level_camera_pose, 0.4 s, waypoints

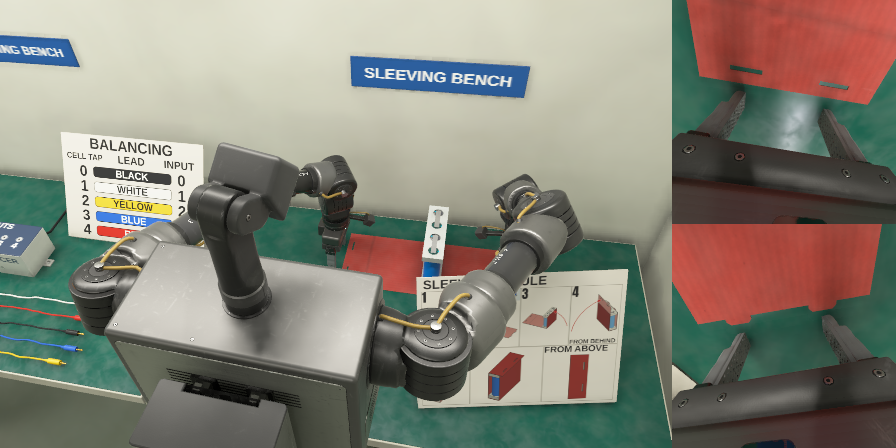R 379 1172 938, 3 100 -1, 16 0 99, 87. L -63 1172 1034, -4 100 1, -26 0 -97, 88. Base. Camera 1185, -4 71 70, 100 6 0
R595793485503600499516500599087 L484793508496600501474500403088 B500500500

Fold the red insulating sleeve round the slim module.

R593793485503600499516500599087 L486794508497600501474500403088
